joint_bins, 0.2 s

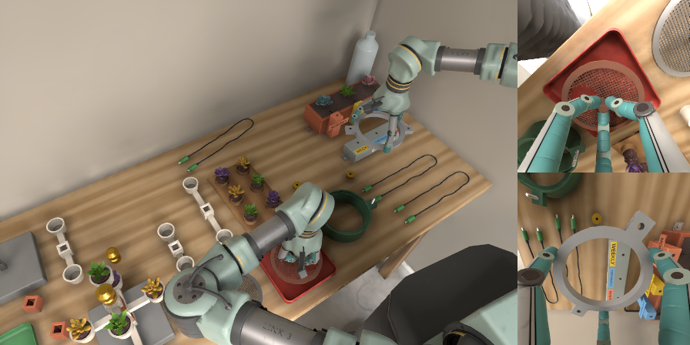R joints 107 20 -123 66 -89 87 -148, 618 -178 156, 0 0 -100, 94 -35 0, 136, tips 0 -78 147, 65 38 147, -64 37 147. L joints 71 45 -82 124 -141 113 132, 400 189 53, 0 0 -100, -3 100 0, 8, tips 0 11 146, 10 -6 146, -11 -7 146. Torso joints 367. Base. Camera 94 461 918, 54 -27 -80, -41 -91 3

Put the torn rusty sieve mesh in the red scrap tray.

128 128 128 128 128 128 128 218 128 128 128 128 128 128 127 129 128 123 127 126 125 124 124 128 0 128 128 128 128 128 128 128 128 128 128 128 128 128
